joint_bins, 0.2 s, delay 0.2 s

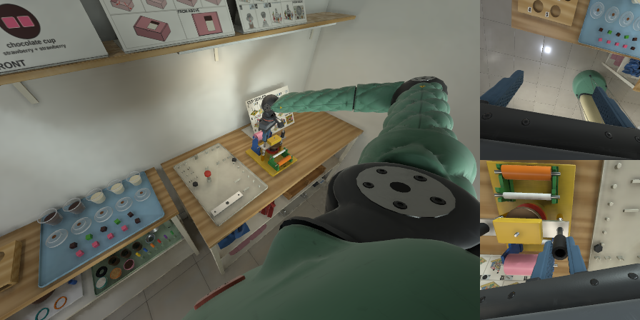R joints 72 83 -92 104 -98 71 8, 628 -626 209, 0 0 -100, -25 97 0, 21. L joints -8 109 13 104 109 -89 18, 625 634 594, 0 0 -100, 0 -100 0, 110. Torso joints 852. Base. Head -38 47. Camera 123 -49 830, 54 -42 -73, -61 -79 0

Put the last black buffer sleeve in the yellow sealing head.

128 128 128 128 128 128 128 0 128 128 128 128 128 128 128 255 128 128 128 128 128 128
